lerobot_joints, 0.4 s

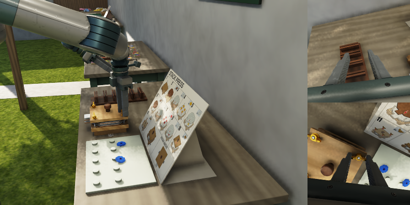R joints 71 13 -104 89 71 -72 64, 551 5 96, 0 0 -100, 30 -96 0, 39. L joints 46 72 -90 129 -5 -53 89, 540 357 184, 76 -7 -64, -9 -100 -1, 50. Torso joints 917. Base. Camera 451 -1146 596, 19 91 -37, 98 -21 -2
{"right_j1.pos": 71.2, "right_j2.pos": 13.3, "right_j3.pos": -103.8, "right_j4.pos": 89.5, "right_j5.pos": 70.9, "right_j6.pos": -72.5, "right_j7.pos": 64.1, "right_grip.pos": 30, "left_j1.pos": 46.0, "left_j2.pos": 72.0, "left_j3.pos": -90.1, "left_j4.pos": 129.0, "left_j5.pos": -5.3, "left_j6.pos": -53.3, "left_j7.pos": 89.0, "left_grip.pos": 39, "t1.pos": 917.0, "forward.pos": 0.0, "left.pos": 0.0, "turn_left.pos": 0.0}

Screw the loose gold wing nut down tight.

{"right_j1.pos": 68.7, "right_j2.pos": 13.9, "right_j3.pos": -100.0, "right_j4.pos": 89.6, "right_j5.pos": 68.6, "right_j6.pos": -75.4, "right_j7.pos": 97.3, "right_grip.pos": 25, "left_j1.pos": 46.0, "left_j2.pos": 72.0, "left_j3.pos": -90.1, "left_j4.pos": 129.0, "left_j5.pos": -5.3, "left_j6.pos": -53.3, "left_j7.pos": 89.0, "left_grip.pos": 39, "t1.pos": 916.8, "forward.pos": 0.0, "left.pos": 0.0, "turn_left.pos": 0.0}
